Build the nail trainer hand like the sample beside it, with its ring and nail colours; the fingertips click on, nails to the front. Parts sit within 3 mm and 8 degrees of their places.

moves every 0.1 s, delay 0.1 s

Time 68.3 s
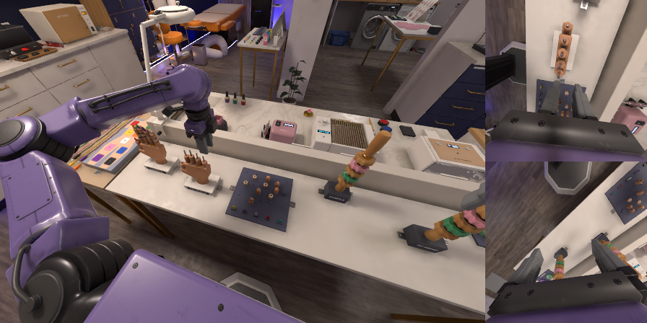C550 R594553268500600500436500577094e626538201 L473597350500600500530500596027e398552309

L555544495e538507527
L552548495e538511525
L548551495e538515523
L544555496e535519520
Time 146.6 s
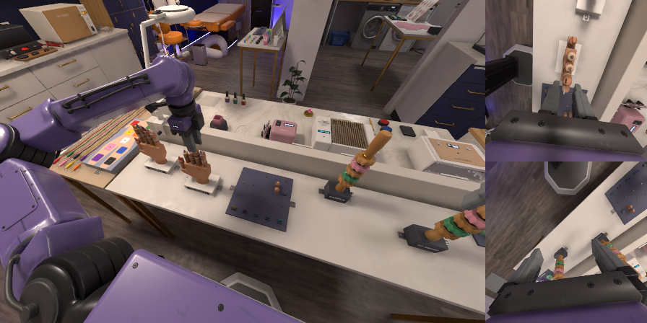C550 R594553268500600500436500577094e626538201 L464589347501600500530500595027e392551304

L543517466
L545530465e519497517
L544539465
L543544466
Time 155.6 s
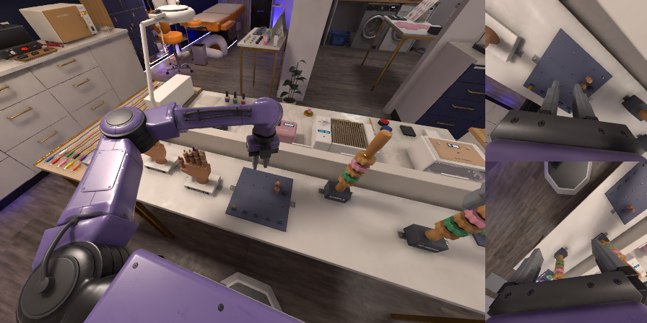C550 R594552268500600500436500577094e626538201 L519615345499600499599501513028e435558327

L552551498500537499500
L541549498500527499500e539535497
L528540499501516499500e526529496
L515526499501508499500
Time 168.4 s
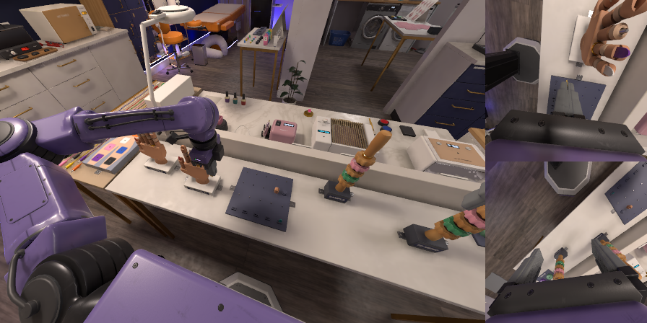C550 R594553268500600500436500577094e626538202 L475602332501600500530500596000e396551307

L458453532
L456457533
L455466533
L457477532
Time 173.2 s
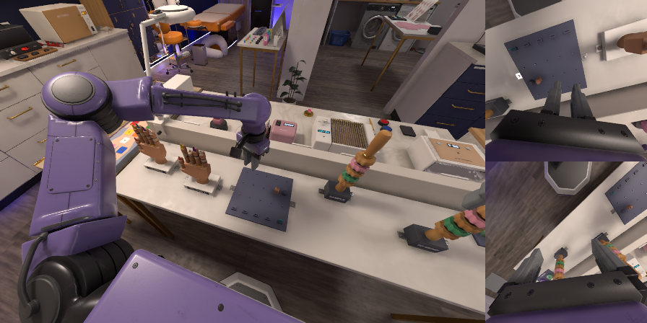C550 R594552268500600500436500577094e626538202 L511610341499600499424500565023e432537320

L558551491501460499500e565513505
L550551492500467499500e559517503
L540548493500477499500e547521502
L526538496500487499500
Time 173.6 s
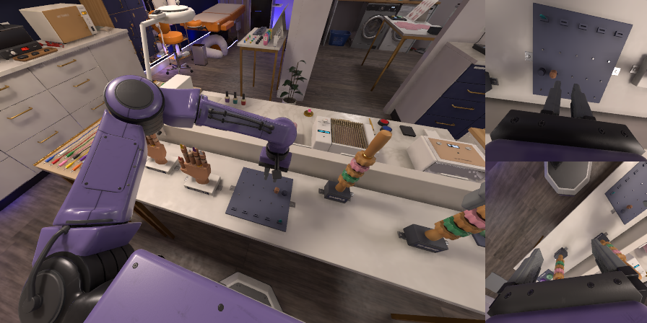C550 R594552268500600500436500577094e625538202 L529626338499600500404499527023e453540323

L514524498
hold
hold
hold
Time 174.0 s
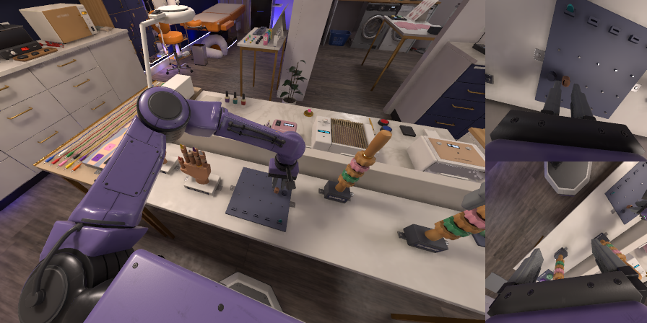C550 R594553268500600500436500577094e626538201 L536635337500600500401500516023e461545323

hold
L500505500500501500500
L500510500500502500500
L500518500
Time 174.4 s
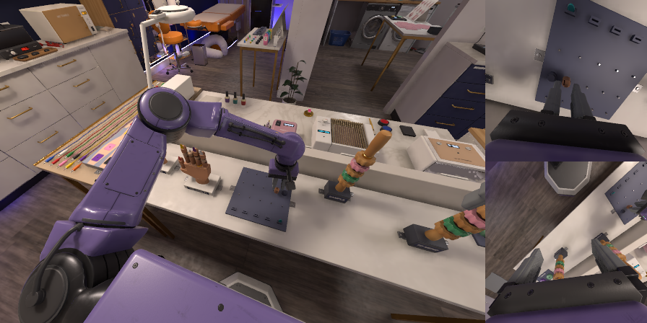C550 R594553268500600500436500577094e626538201 L536636337500600500401500517023e461545323

L500523500
L500522500
L500517500
L500510500
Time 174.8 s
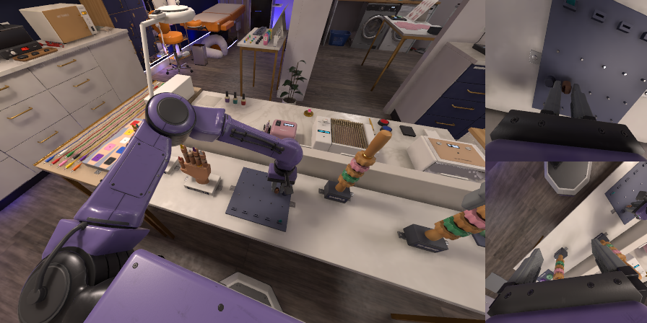C550 R594553268500600500436500577094e626538201 L536643337500600500402500518023e463548324

hold
hold
L500500500500500500478
hold
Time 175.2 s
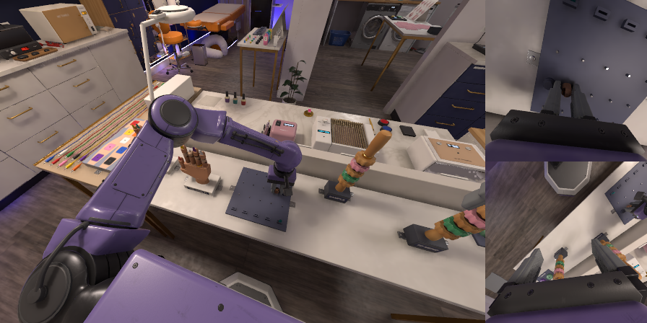C550 R594553268500600500436500577094e626538202 L536644337500600500402500518019e464549324

hold
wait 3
L497488500e492496501
L492476501500501500500
L480460503500505499500
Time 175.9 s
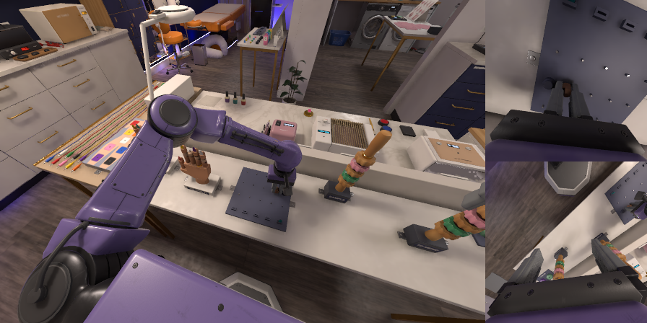C550 R594553268500600500436500577094e626538201 L536643337500600500402500518017e463549324

L467451505500510500500
L457446506500519500500e447475497
L452444507500527500500e442479495
L449444508500533501500e439485493
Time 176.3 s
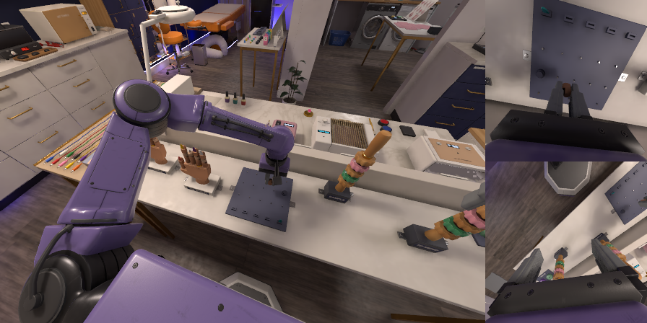C550 R594553268500600500436500577094e626538202 L526628339501600500405501530017e452541323

L448445508500536501500e440489490
L447446508500538501500e441494488
L447447508500539501500
L445448508500539501500
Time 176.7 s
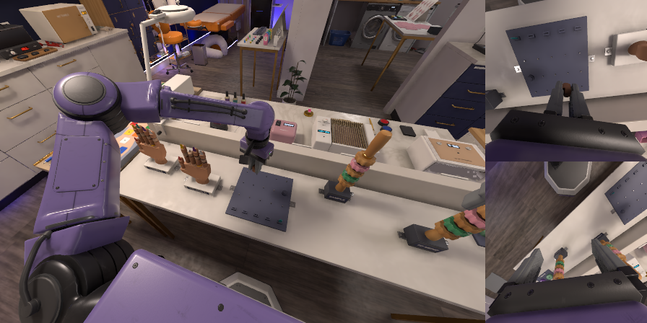C550 R594552268500600500436500577094e626538201 L510611341501600500423501563017e433537321

L444449508500539501500
L443450509500538501500e451505480
L441452509500538501500
L439455509500538501500
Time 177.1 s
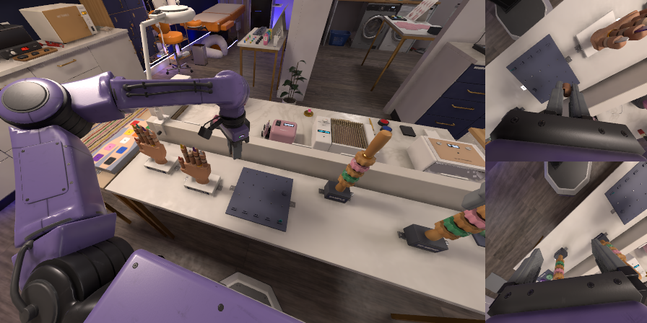C550 R594552268500600500436500577094e626538202 L493595344501600501455500589017e416537315

L437459509500539501500
L434466510500539501500
L433477511500538501500
L437499510500535501500
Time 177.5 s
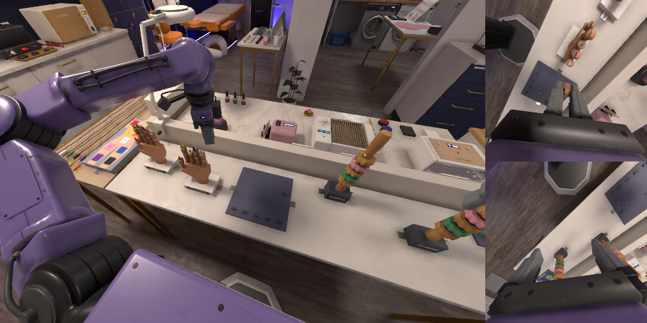C550 R594552268500600500436500577094e626538202 L473582347501600501495500600017e402541308

L446521509500530501500
L463537506500522501500e476534488
L478542504500514501500
L490532501
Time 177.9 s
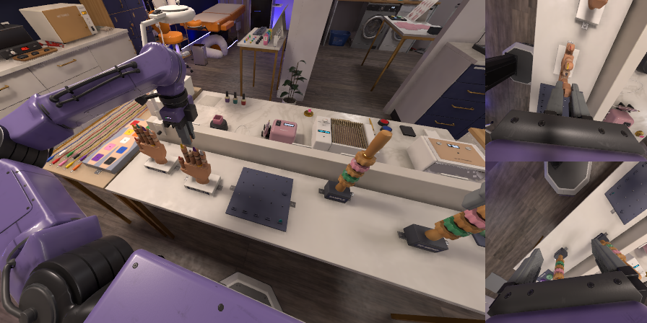C550 R595552268500600500436500577094e626538201 L458588350501600500526500597017e392550302

hold
hold
hold
hold
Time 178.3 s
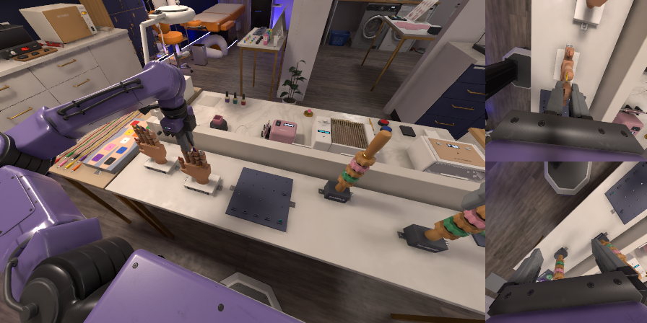C550 R594553268500600500436500577094e626538202 L456594350500600500530500595017e389555301

hold
L500501501
L500502501
L500505500
L500508500
L500510500
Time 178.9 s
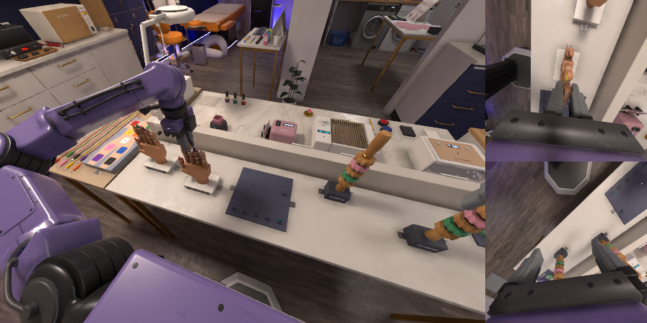C550 R594553268500600500436500577094e626538202 L456595350500600500530500595017e389555301

L501511500
L500512500
L500513500
L500513500
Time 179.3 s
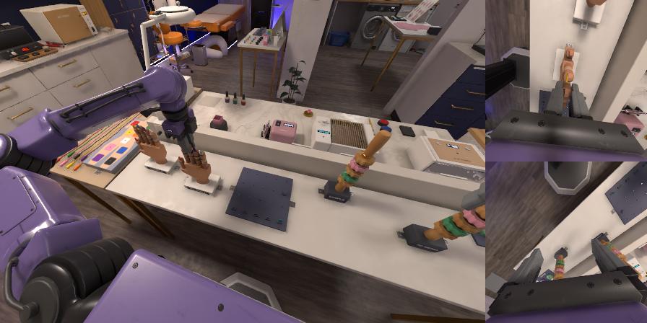C550 R594553268500600500436500577094e626538202 L456596350500600501530499595017e389555301

L500514500
L499514500
hold
L499505500
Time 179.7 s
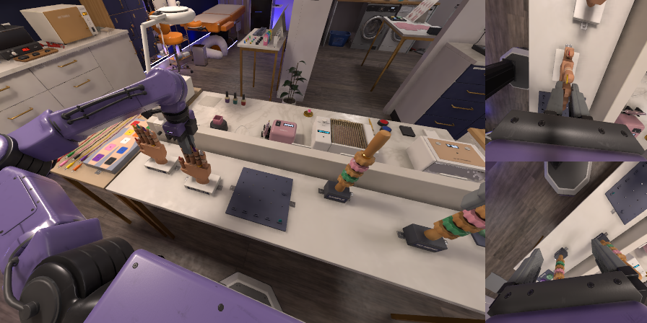C550 R594553268500600500436500577094e626538202 L456597350500600501530499595017e389556301

L499499500
L499498500
hold
hold
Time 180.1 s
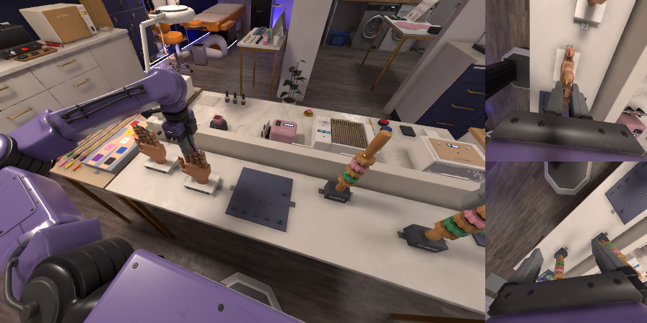C550 R594553268500600500436500577094e626538201 L456597350500600500530500595017e389555301

hold
hold
L500500500
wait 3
L500500500500500500510
hold
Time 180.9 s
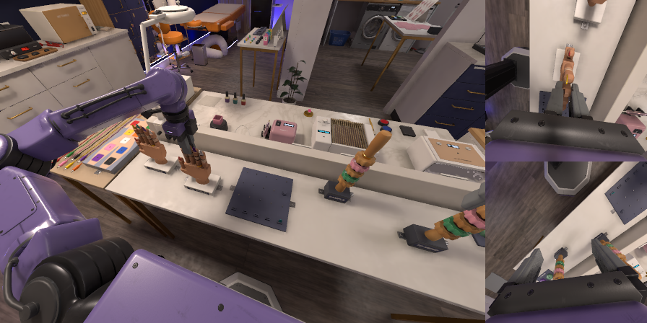C550 R594553268500600500436500577094e626538201 L456597350501600500530500595018e389555301

L500499500
L500489500
L500477499
L509471495
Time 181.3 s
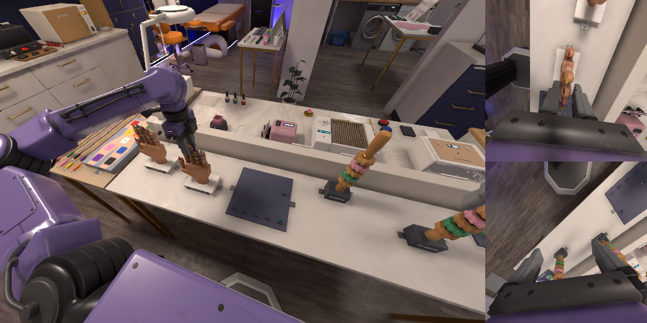C550 R594553268500600500436500577094e626538201 L456596350501600500530500595027e389555301

L522474488
L538487479
L550501472
L557514468e525486520
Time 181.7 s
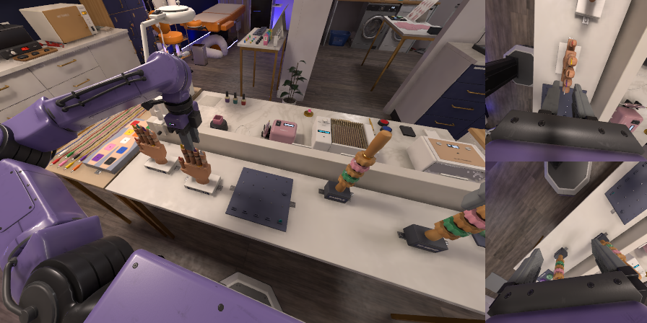C550 R594553268500600500436500577094e626538202 L463589346501600500530499595027e392551303

L559521466499500500486e529488523
L560526466e534489525
L560528466e538491526
L559530467
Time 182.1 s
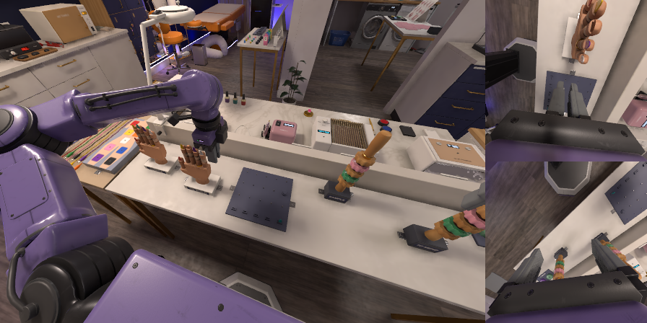C550 R594553268500600500436500577094e626538201 L482595336500600500530500595013e400546309

L559532466
L558533467
L557535467e554498523
L556536468e557501521
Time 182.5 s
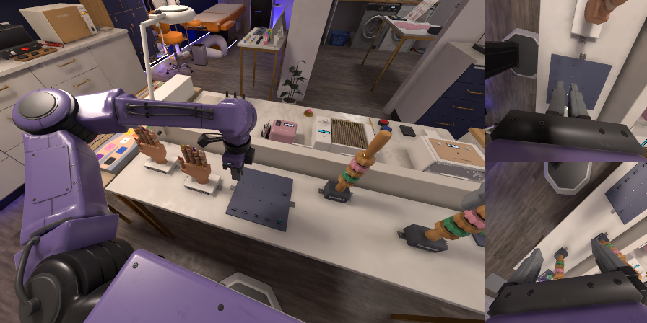C550 R594553268500600500436500577094e626538202 L500605325499600500530500595013e415543317

L556537468e560506519
L556538469e562509516
L555540469e563512513
L553542470e563516509
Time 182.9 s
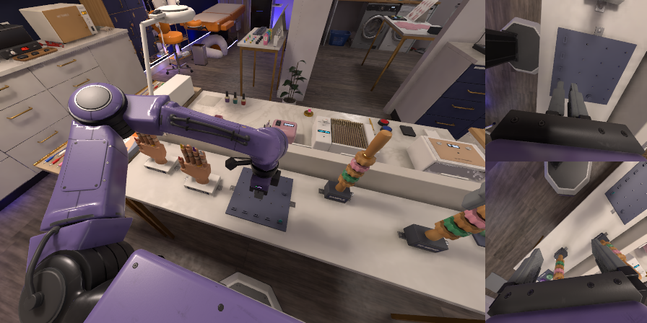C550 R594552268500600500436500577094e626538201 L517616316499600500530501595013e433543323

L551545471e561520506
L543544476e553523503
L533541481e542523501
L520530489e527518500
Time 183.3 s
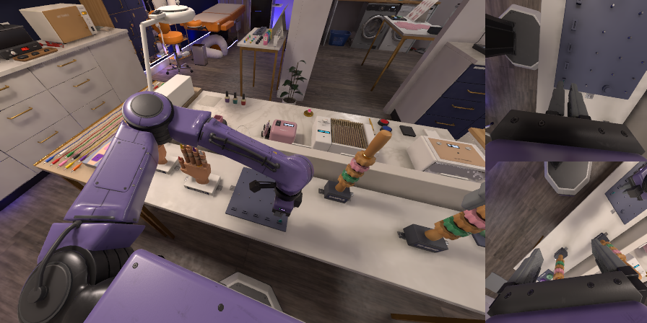C550 R594553268500600500436500577094e625538202 L532630307499600500530501595013e453548326

L510518494e513511500
Le505505500
hold
hold
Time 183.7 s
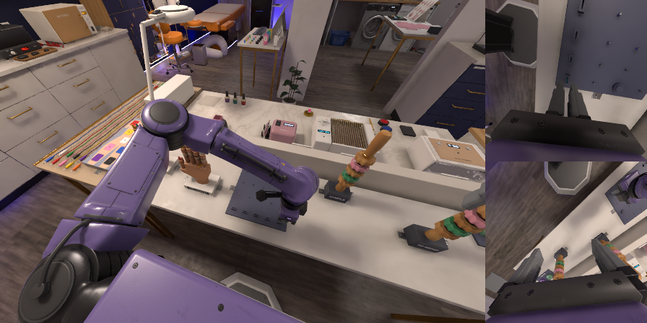C550 R594552268500600500436500577094e626538201 L536636305500600500530500595013e460552326

hold
L499505500
L499510500
L499514500
L500514501
L500511501
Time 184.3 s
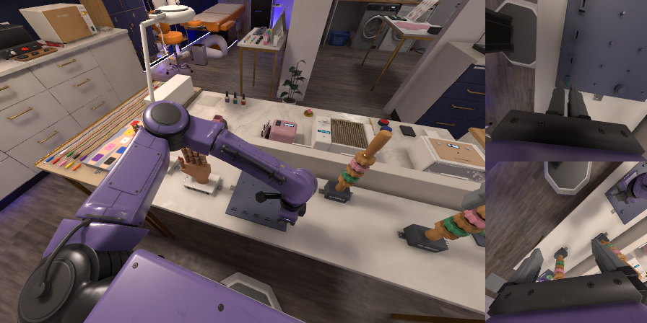C550 R594552268500600500436500577094e626538202 L536638305500600500530500595013e460554326

L500508500
hold
hold
L500500500
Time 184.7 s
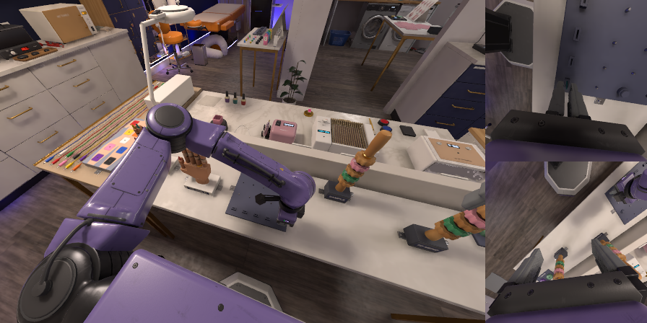C550 R594552268500600500436500577094e626538201 L536641305500600500530500595013e460555326

L500500500500500500487
hold
hold
hold
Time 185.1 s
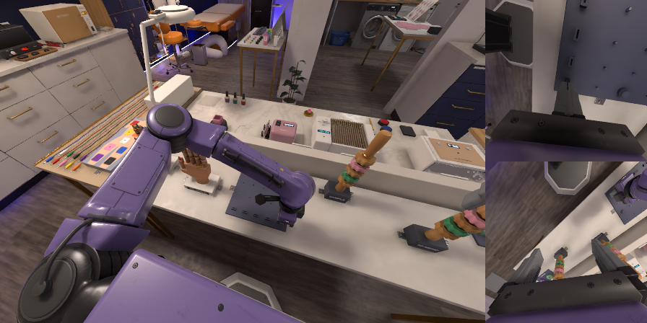C550 R594552268500600500436500577094e626538202 L536641305500600500530500595001e460555326

hold
hold
L497490501e496496500
L492479504e489490500
L480466510e473483501
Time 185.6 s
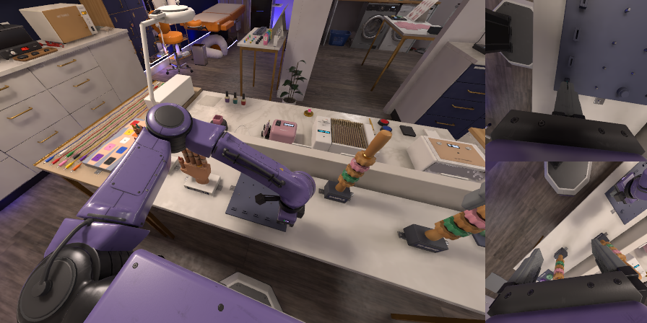C550 R594552268500600500436500577094e626538201 L536640305500600500530500595001e460555326

L468459517e458478500
L458455523e446477498
L452454526e441479495
L450454527e438481491
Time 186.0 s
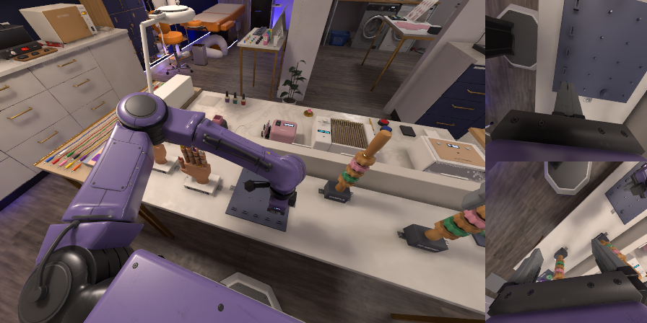C550 R594552268500600500436500577094e626538202 L526627310501600500530500595000e449549326

L449454528e439484487
L448455528e440488484
L447456528e442491481
L447457528e444493478
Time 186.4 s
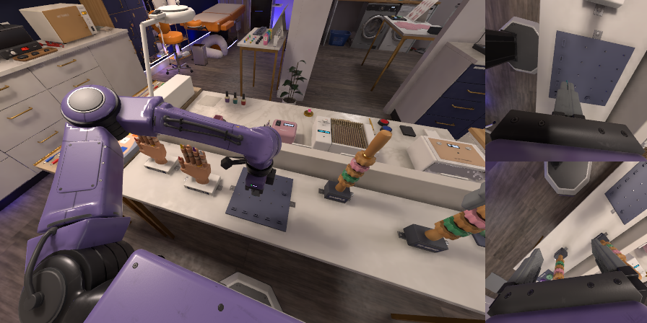C550 R594553268500600500436500577094e626538202 L510613319501600500530500595000e430544323

L446458529e448497476
L446458529e452500475
L446459530e456502475
L445460530e460504475
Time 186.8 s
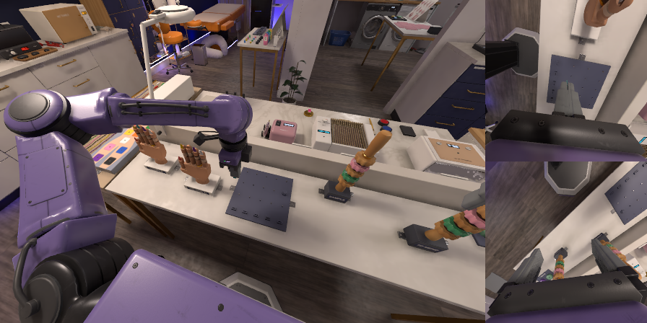C550 R594552268500600500436500577094e626538201 L494600328501600500530500595000e412542316

L444462530e465505476
L443464531e468507477
L442467531e472508478
L441473532e475511480
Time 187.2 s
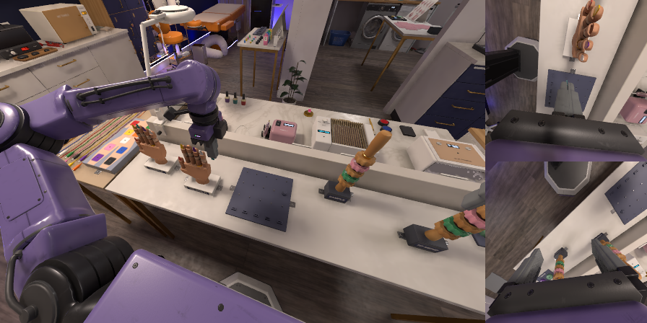C550 R594553268500600500436500577094e626538202 L477588338501600500530500595000e400544308

L443481531
L453496526
L466508519
L481513511
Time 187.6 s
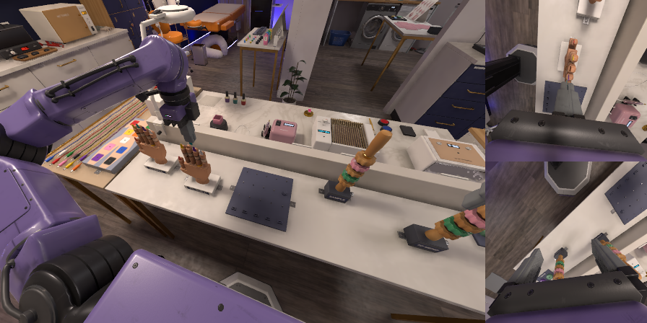C550 R594552268500600500436500577094e626538201 L460582347501600500530500595000e393548302

L491509505
hold
hold
hold
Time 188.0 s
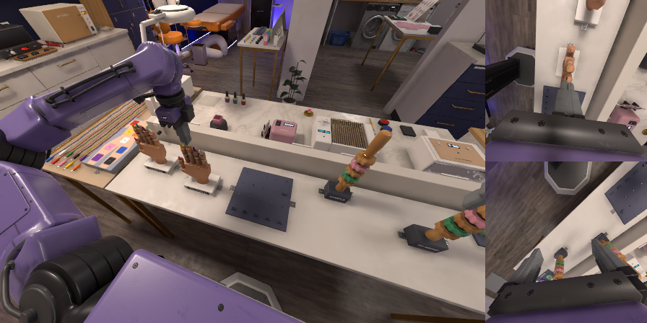C550 R594552268500600500436500577094e626538201 L457585349500600500530500595000e390550301

hold
L500501500
L500504500
L500506500
L500507500
L500507501
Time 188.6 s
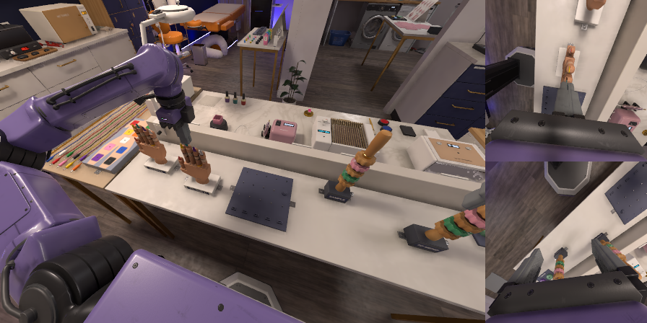C550 R594552268500600500436500577094e626538202 L457586349500600500530500595000e390551301

L500507501
L501508501
L500508500
L500508500501500500500
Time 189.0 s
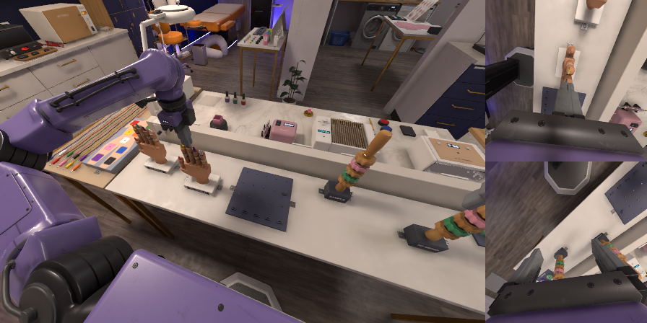C550 R594552268500600500436500577094e626538202 L457589349500600500530500595000e390551301

L500507499
L500505499
hold
hold
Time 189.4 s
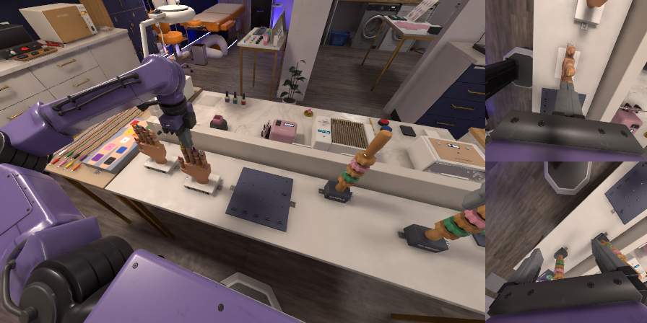C550 R594552268500600500436500577094e626538201 L457591349500600500530500595000e390552301

L500501500
hold
hold
L500501500500500500512
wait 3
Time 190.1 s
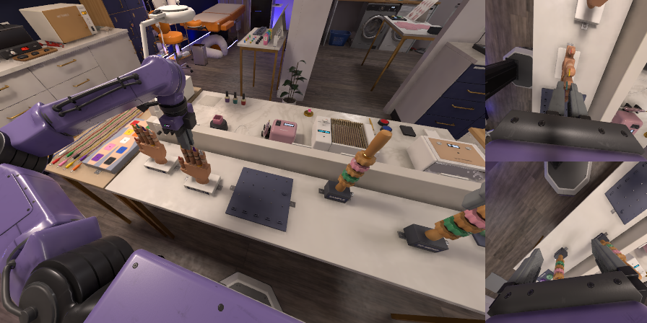C550 R594552268500600500436500577094e626538201 L457591349500600500530499595013e390553301

L500495500
L500486500
L498478494
L494473482
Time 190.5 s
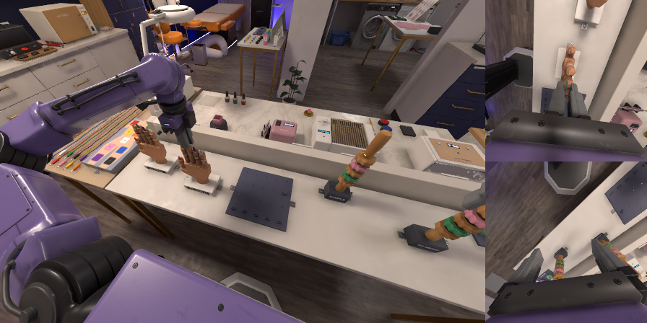C550 R594552268500600500436500577094e626538201 L457589349500600500530500595013e390552301

L490472467500500500533
L485472454
L483476445
L481480440
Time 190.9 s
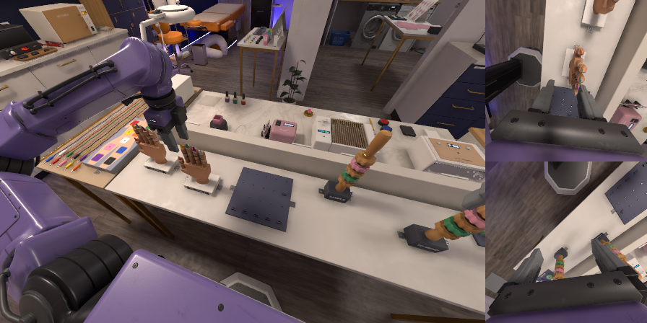C550 R594552268500600500436500577094e626538201 L453580339501600501530499595046e387552297

L482488443
L485499452
L490506467
L495507481
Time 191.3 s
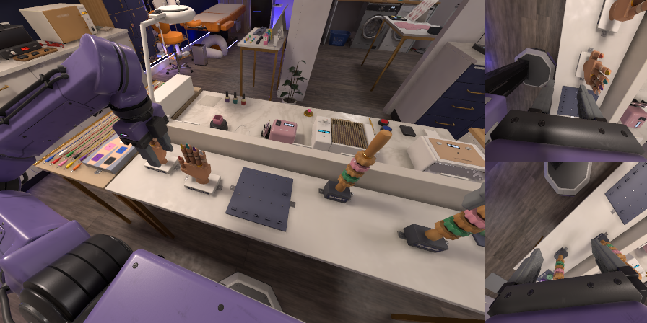C550 R594552268500600500436500577094e626538202 L448577322501600501530498595046e381558289

hold
hold
hold
hold
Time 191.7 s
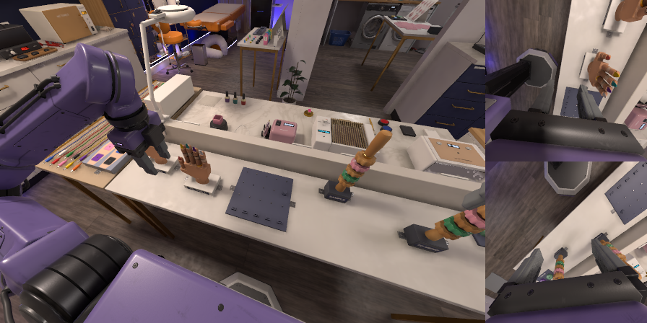C550 R594552268500600500436500577094e626538201 L447578318500600501530499595046e379562287

hold
hold
hold
hold
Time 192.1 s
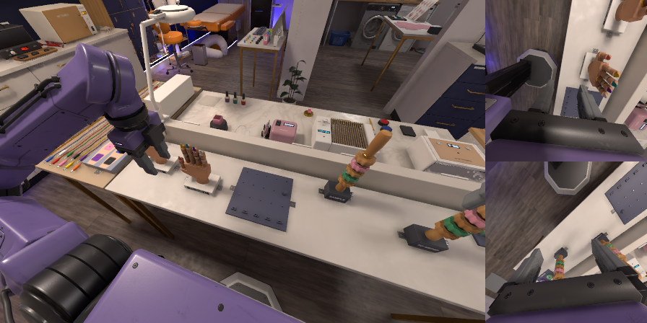C550 R594552268500600500436500577094e626538201 L447578318500600500530499595046e379562287

hold
hold
hold
hold
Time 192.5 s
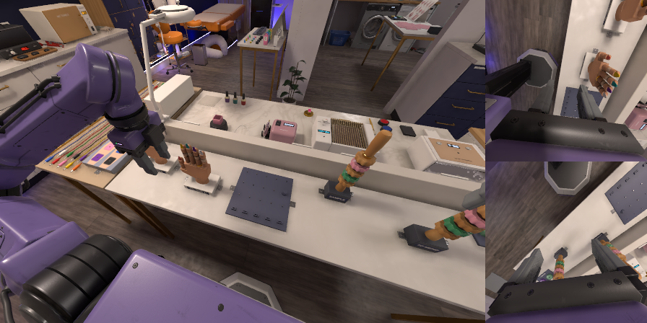C550 R594552268500600500436500577094e626538201 L447578318500600500530499595046e379562287

done
